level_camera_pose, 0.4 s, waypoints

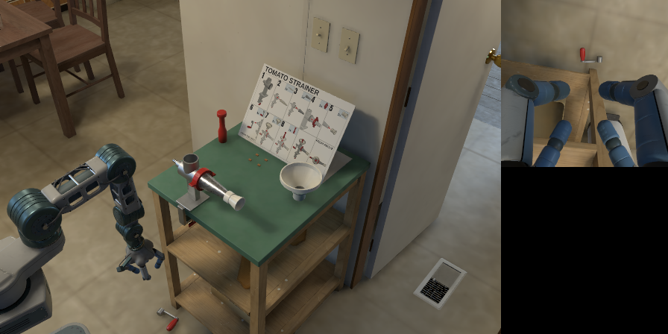R -383 1542 1193, 8 99 13, -24 -11 97, 56, tips 0 -37 158, 37 0 158, 0 37 158, -37 0 158. Base. Camera 2031, 0 66 75, 100 0 0
R404886548508599513476489597056t500500500i500500500m500500500r500500500 B500500500

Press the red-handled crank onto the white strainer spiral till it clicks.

R404910548508599513476489597055
